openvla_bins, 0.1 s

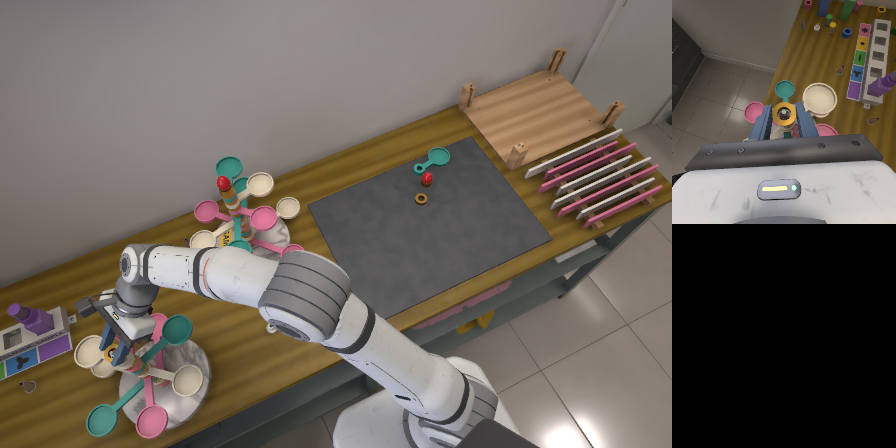R -435 248 909, -46 80 39, -72 -59 36, 33. Base. Camera 1193, -5 -48 -87

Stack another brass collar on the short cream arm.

128 130 133 128 128 128 63 128 128 128
